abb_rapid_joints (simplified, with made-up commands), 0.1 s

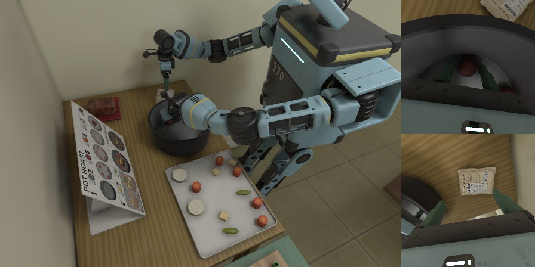R joints 55 28 -29 82 44 -115 23, 517 -300 129, 0 0 -100, 0 -100 0, 110. L joints 76 -3 -95 54 82 -46 -14, 518 -131 23, 17 -46 -87, -94 -34 0, 57. Torso joints 519. Base. Camera 591 693 808, -19 -66 -72, -98 19 8
T_ROB_R: MoveAbsJ [55.0,27.7,-28.7,82.1,43.9,-114.7,23.1], v10, fine, tool0;
T_ROB_R: g_MoveTo 110.0;
T_ROB_L: MoveAbsJ [76.5,-2.8,-95.3,54.4,82.2,-46.3,-13.7], v10, fine, tool0;
T_ROB_L: g_MoveTo 56.6;
Set_torso [519.1];
Set_base [0.0,0.0,0.0];

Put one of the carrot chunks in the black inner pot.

T_ROB_L: MoveAbsJ [77.0,-2.3,-95.2,55.5,82.1,-46.7,-13.0], v50, fine, tool0;
Set_base [0.0,-0.2,0.0];
